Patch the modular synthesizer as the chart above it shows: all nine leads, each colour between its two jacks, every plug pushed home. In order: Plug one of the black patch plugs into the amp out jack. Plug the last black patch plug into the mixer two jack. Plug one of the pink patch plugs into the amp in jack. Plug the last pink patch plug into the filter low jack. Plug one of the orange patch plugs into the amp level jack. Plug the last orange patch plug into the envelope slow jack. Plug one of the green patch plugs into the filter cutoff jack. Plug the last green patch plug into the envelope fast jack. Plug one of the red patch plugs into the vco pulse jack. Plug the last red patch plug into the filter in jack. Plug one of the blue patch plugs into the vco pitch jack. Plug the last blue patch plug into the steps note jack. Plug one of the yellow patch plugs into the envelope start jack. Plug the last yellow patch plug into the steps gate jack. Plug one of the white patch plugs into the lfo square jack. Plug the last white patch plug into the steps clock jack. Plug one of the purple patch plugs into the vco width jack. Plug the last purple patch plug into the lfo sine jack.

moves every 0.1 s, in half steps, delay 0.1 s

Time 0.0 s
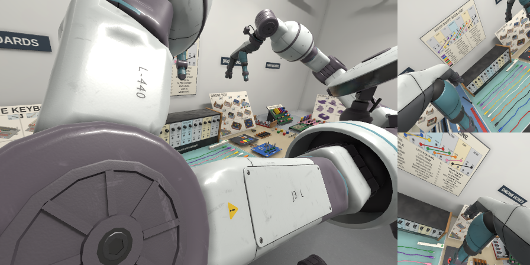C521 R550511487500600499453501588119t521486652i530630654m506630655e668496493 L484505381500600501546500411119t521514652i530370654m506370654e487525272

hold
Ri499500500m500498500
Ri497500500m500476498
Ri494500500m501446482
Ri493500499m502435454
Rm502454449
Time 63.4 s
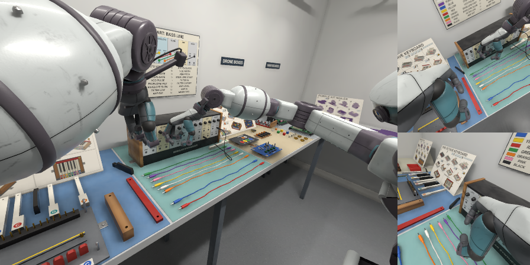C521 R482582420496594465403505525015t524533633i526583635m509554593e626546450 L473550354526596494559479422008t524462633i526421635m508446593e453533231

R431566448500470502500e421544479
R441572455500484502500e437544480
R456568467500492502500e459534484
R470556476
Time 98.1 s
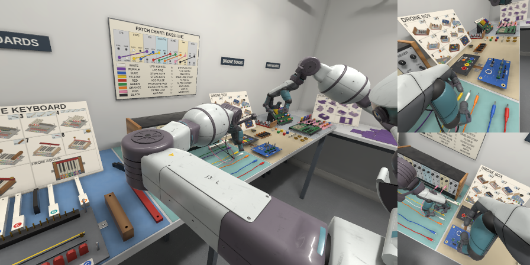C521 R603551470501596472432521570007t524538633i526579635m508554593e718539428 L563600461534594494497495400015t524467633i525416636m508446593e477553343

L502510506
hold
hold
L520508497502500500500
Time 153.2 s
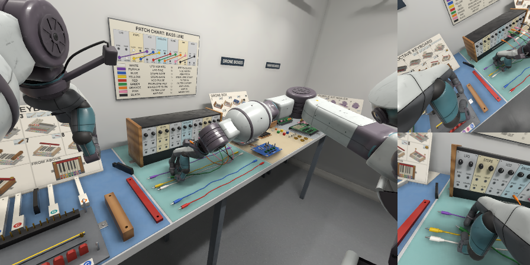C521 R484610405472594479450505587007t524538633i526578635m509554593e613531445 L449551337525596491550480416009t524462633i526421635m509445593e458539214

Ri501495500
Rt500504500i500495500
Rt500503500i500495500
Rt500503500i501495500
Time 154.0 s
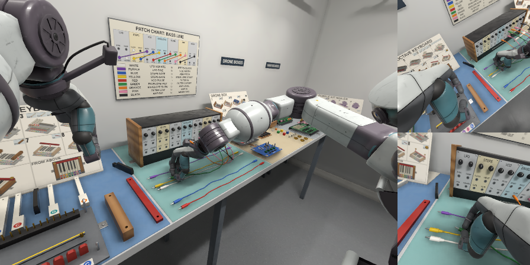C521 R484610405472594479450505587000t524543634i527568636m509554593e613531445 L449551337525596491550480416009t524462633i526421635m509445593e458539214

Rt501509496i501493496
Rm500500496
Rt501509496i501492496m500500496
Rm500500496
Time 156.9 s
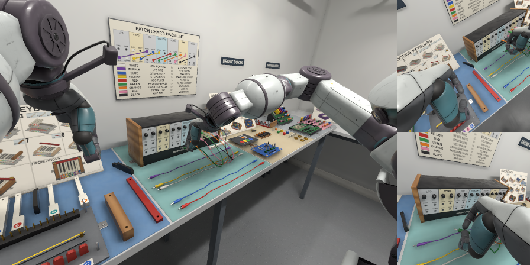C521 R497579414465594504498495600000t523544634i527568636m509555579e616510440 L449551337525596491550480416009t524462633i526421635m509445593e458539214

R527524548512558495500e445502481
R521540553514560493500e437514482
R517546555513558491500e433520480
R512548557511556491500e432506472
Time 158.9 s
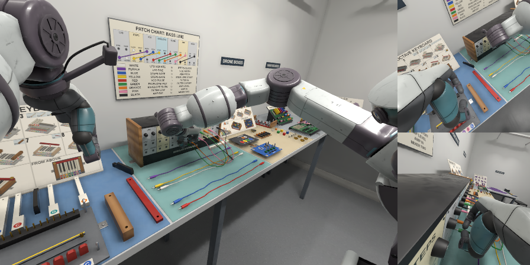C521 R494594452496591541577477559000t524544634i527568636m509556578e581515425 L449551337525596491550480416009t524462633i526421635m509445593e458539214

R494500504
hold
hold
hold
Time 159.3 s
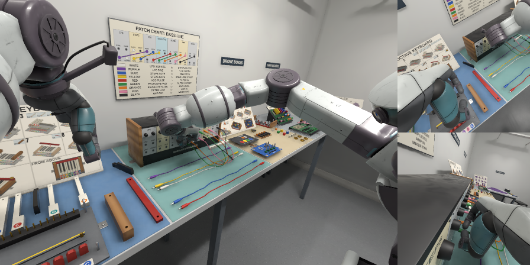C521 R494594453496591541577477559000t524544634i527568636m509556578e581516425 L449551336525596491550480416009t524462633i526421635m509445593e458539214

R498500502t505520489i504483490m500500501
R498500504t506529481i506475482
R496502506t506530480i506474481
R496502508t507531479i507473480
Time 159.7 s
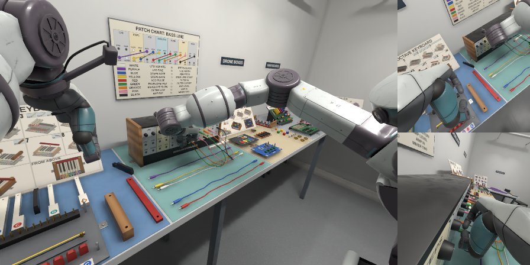C521 R493594453496591541577477559000t524544634i527568636m509556579e581516425 L449551336525596491550480416009t524462633i526421635m509445593e458539214

R494504508
R494504508500498500500m500500499
R494504508
R493502510
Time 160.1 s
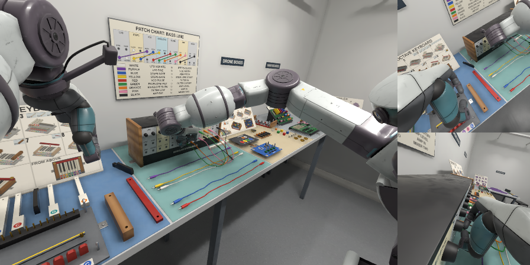C521 R493594454496591541577477560000t523544635i527568636m509556579e580516425 L449551336525596492550480416009t524462633i526421635m509445593e458539214

R491502513
R489502515
R491504513t507532478i506475482e492500494
R497502514t506529482i505478483e496498496
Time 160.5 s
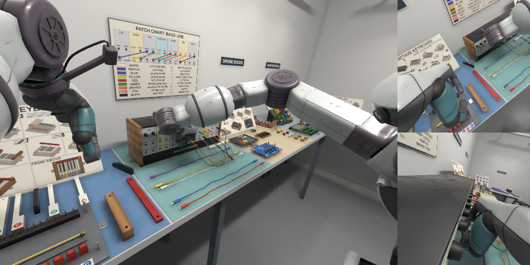C521 R492594455495591541576477560000t523547633i529561632m509556578e579517424 L449551336525596492550480416009t524462633i526421635m509445593e458539214

R499500512t506526485i505479485
R499502514t505524487i504481487m500500501
R499504514t504517492i502489493m500500502
Rt504516493m500499503
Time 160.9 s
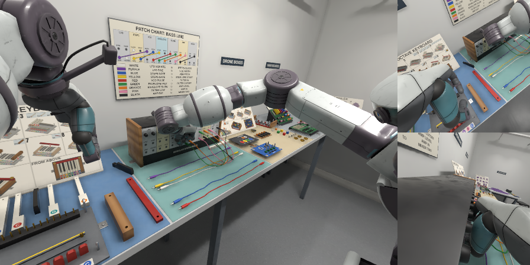C521 R490594456496591541576477560000t522549632i529561633m509556579e578517424 L449551336525596492550480416009t524462633i526421635m509445593e458539214

R498504504t505518491i503488492m500499503
Rt505520490i503486491
Rt505518490i503487491
hold
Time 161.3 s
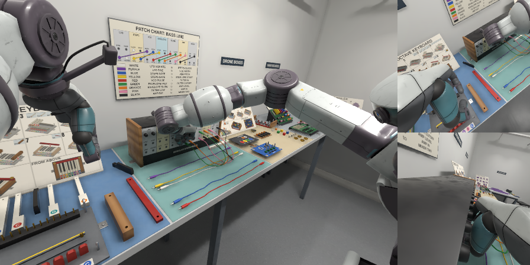C521 R490593456496591541576477560000t522549632i528562633m509555582e579517424 L449551336525596492550480416009t524462633i526421635m509445593e458539214

Rt505517490i504488491
Rt504516490i503489491m500501497
Rt504514491i504490492
Rt503510493i503493495m500500497
R500502504t502505496i502497498m500501497
R500502502t501500499i500501501m500501497
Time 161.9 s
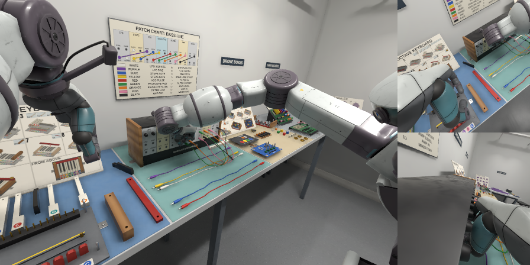C521 R490594456496591541576476560000t523550631i530563632m509556579e578517424 L449551336525596492550480416009t524462633i526421635m509445593e458539214

R491500509t500496501i497507504m500501497
Rt500497501m500500501
Rm500499504
Rt501500501i500502502m500498506
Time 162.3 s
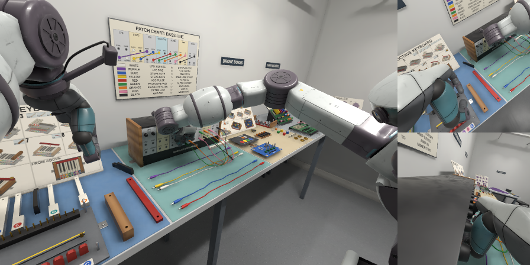C521 R490594456496591541577477560000t523547631i530566633m509557576e579517424 L449551337525596491550480416009t524462633i526421635m509445593e458539214

Rt501501500i500500501m500499506
Rt501502500i500499500m500499504
Rt500501500m500500503
Rt500496501i498505501m500500505
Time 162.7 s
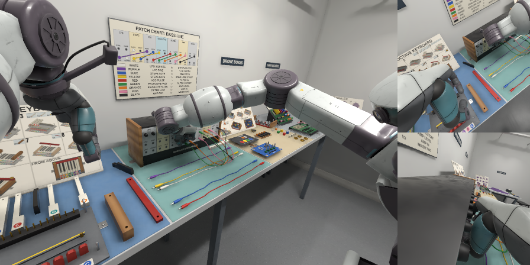C521 R490594456496591541576477560000t523547632i529566634m509555584e579517424 L449551336525596491550480416009t524462633i526421635m509445593e458539214

Rt500492501i498511501m500500507
Rt500491501i498512501m500500507
Ri498509501
Rt500498500
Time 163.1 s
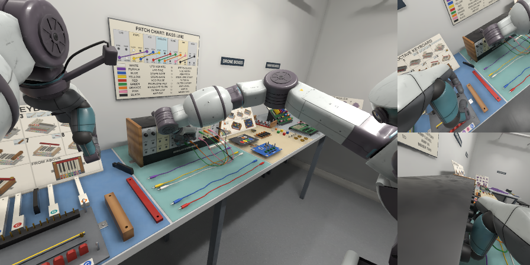C521 R490594456496591541576477560004t523540633i527576635m509554591e579517424 L449551337525596491550480416009t524462633i526421635m509445593e458539214

Ri499501500
Ri500499499
R502500500t501501500i500498499
Ri500498500
hold
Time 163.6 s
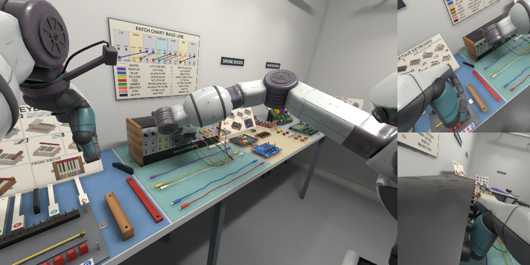C521 R490594456496591541576477560008t524538633i526579635m509555593e579517424 L449551337525596491550480416009t524462633i526421635m509445593e458539214

R500500498
R502500498
R502500496
R506502496500498500500
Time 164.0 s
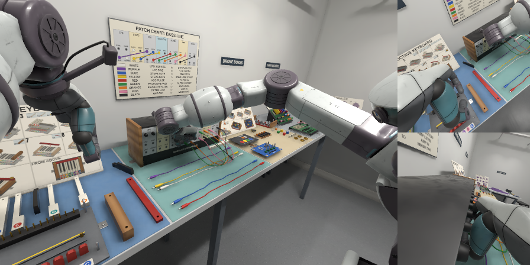C521 R491594456496591541576477560007t524539633i526578635m509555593e579517424 L449551337525596491550480416009t524462633i526421635m509445593e458539214

R507504492500496500500
R513508491498494500500
R515508487498494498500
R513506489
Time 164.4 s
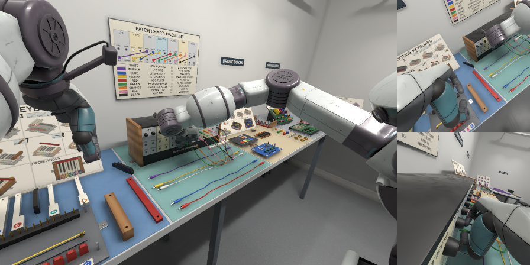C521 R493595454495591540575477563007t524539633i526578635m509555593e581516425 L449551336525596491550480416009t524462633i526421635m509445593e458539214

R506502494500498500500
hold
hold
Rt500499500
R500500496t500502500i501496500
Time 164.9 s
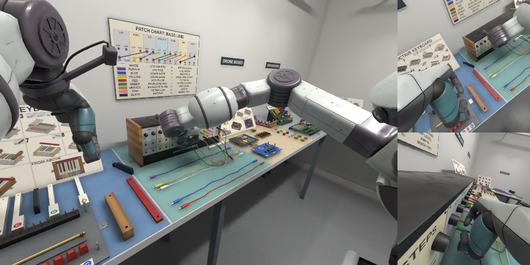C521 R494596453494591540574477564007t524539633i526578635m509555593e582516426 L449551337525596491550480416009t524462633i526421635m509445593e458539214

R502500494t500504500i501495500
Ri501495500
Rt500504500i500495500
Ri500495500
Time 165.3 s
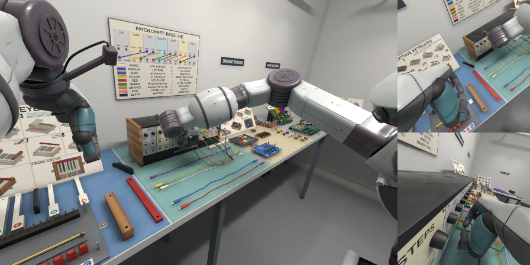C521 R494595452494591540574477564001t524542633i527572635m509555593e582516426 L449551336525596491550480416009t524462633i526421635m509445593e458539214

Rt500503500i500495500
Rt500503500i501495500
Rt500504500i500501500
Rt500504498i501495497
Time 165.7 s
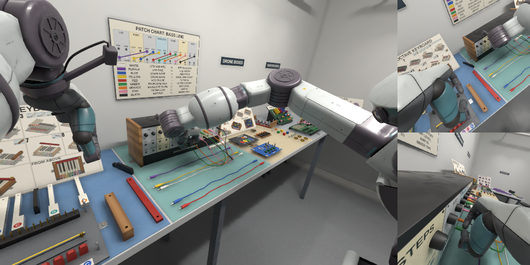C521 R494595452494591540574477564000t524545634i527568636m509555593e582516426 L449551337525596491550480416009t524462633i526421635m509445593e458539214

Rt502515491i503485490m500500497
Rt504524485i506476483m500499496
Rt504527482i506473480m500500496
Rt504528482i506472480m500500496
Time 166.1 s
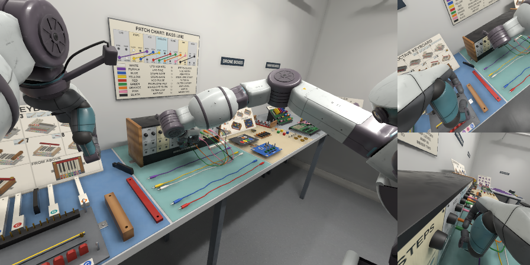C521 R494595452494591540574477564000t524546634i527568636m509554589e582516426 L449551337525596491550480416009t524462633i526421635m509445593e458539214

Rt505528481m500500496
Rm500500496
R498502500m500500496
hold
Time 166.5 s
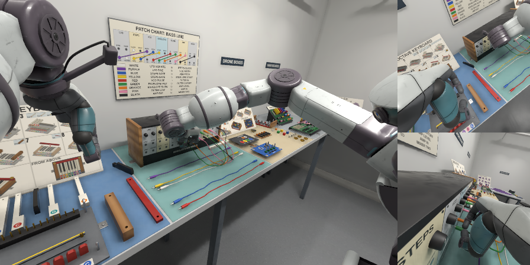C521 R494595452494591540574477564000t524546634i527568636m509554584e582516426 L449551336525596491550480416009t524462633i526421635m509445593e458539214

R496502502502502500500m500500496
R492502506
R491502509
R489502513m500501498
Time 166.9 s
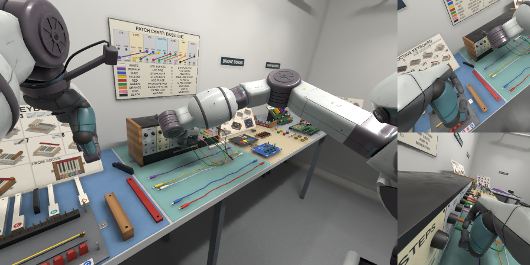C521 R494595452495591541574476563000t524546634i527568637m509555580e582516426 L449551336525596492550480416009t524462633i526421635m509445593e458539214

R487504515
R485504517
R487504513
R485502515
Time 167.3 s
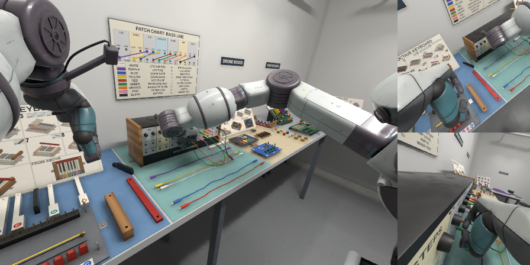C521 R493595454495591541574476562000t523546634i527568636m509556578e581517425 L449551336525596492550480416009t524462633i526421635m509445593e458539214

R483502519
R481502519
hold
hold
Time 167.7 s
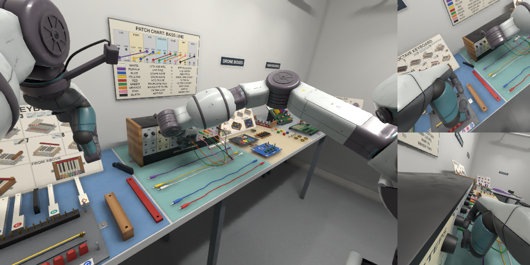C521 R492595454495591541574476562000t519547633i527568637m509556578e580518425 L450550336525597492550480416009t524462633i526421635m509445593e458539214

R485504517
hold
Rt508521488i505478485e496496494
R489502511t503507497i502492496
R492502506t501500500i500499500
R496502502t501499500i500501500
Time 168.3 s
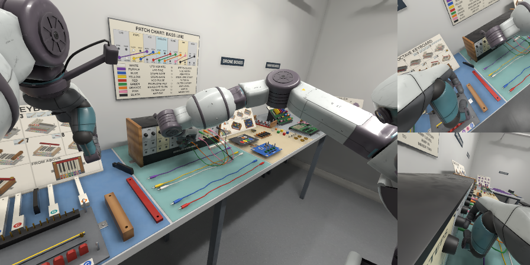C521 R492595455495591541575476562000t517547633i527569637m509556578e580517425 L449551336525596492550480416009t524462633i526421635m509445593e458539214

R500504498t502499500
R502504496t501498500i500500499
R504500496t500496500i499502499
R503482490t501493500i499507499m500499504
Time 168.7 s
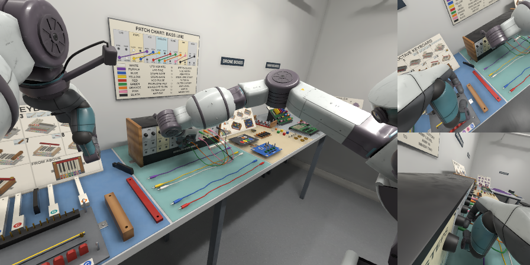C521 R492595454495591541574476563000t519545633i527571637m509556578e580516425 L449551337525596491550480416009t524462633i526421635m509445593e458539214

R505460480t503491500i499511498m500499507
R522440459498500502500t504493501m500500507e524456499
R542432439496500504500i500503500m500500508e542440501
R557432418494494506500t502499500m499500507
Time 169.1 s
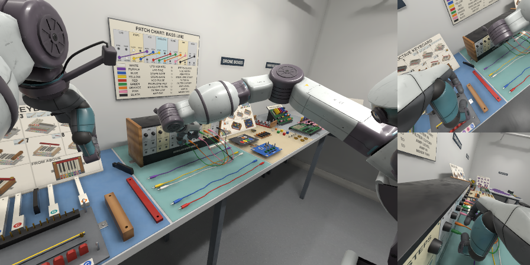C521 R495587448494591540574477563011t522536633i526581635m509555586e583512425 L449551337525596491550480416009t524462633i526421635m509445593e458539214

R562442402491488509500i500499500m499500505
R551464391489474509500m500500503e565458516
R535486386489460509500e555464511
R517504385488450507500
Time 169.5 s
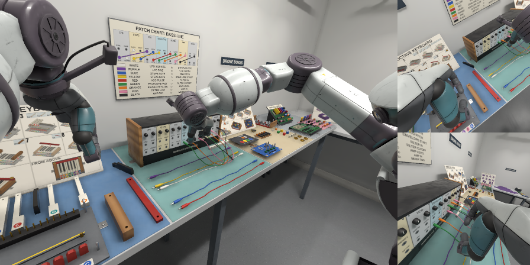C521 R506577427482592534566486574011t523536633i526580635m508554592e596501427 L449551337525596492550480416009t524462633i526421635m509445593e458539214

R507512391486446505500
R504516396486446503500
R504518398486446503500e525502513
R504520394486446503500e519504511
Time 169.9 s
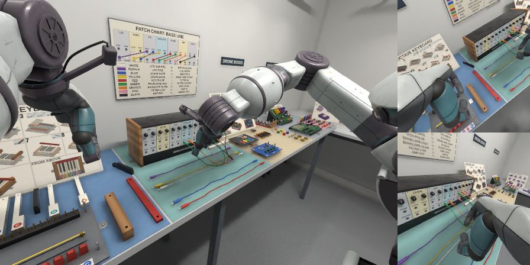C521 R507579407471594520539493592011t524536633i526580635m509554593e603499430 L449551336525596492550480416009t524462633i526421635m509445593e458539214

R504524394486446503500e511534521
R504538398488454501500e492562527
R502554406490464501500
R499566416492476500500
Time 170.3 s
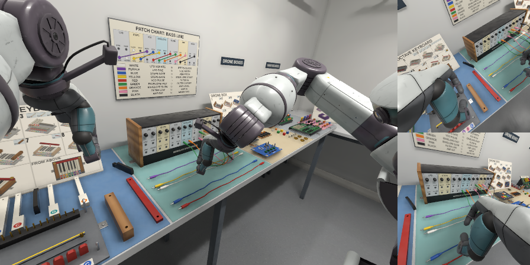C521 R508585382466594499501501600011t524536633i526580635m509554593e604504433 L449551336525596492550480416009t524462633i526421635m509445593e458539214

R500570428496486500500
R501566444498494500500e449536491
R502554462498498500500e459526488
R501530480
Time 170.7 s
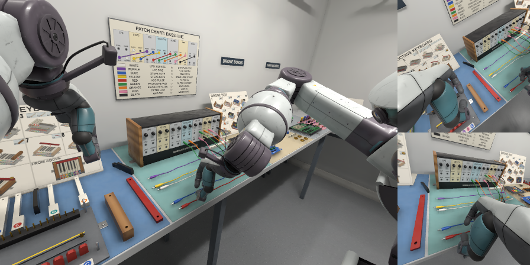C521 R507599369466594494492504600011t524536633i526580635m509554593e594513432 L449551336525596491550480416009t524462633i526421635m509445593e458539214

hold
hold
R500500500
R496502498
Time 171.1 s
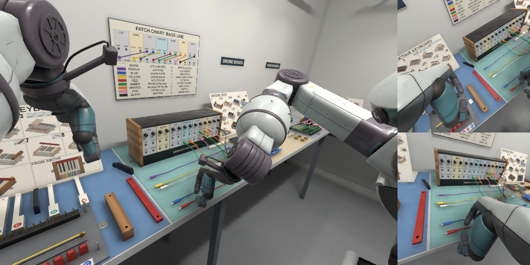C521 R508601367466594493492504600011t524536633i526580635m509554593e591515431 L449551337525596491550480416009t524462633i526421635m509445593e458539214

R478512497
R460524496
R456534495
R464536496e469520488
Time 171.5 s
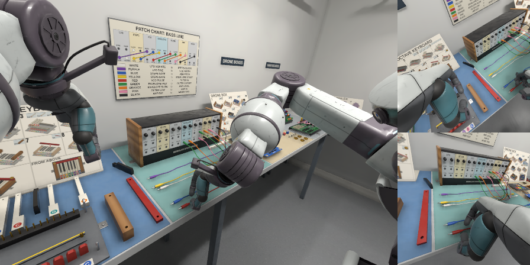C521 R502605366466594493492504600011t524536633i526580635m509554593e587517430 L449551336525596491550480416009t524462633i526421635m509445593e458539214

R480534497e480516493
R494526498
R502518500
R502506500498500500500
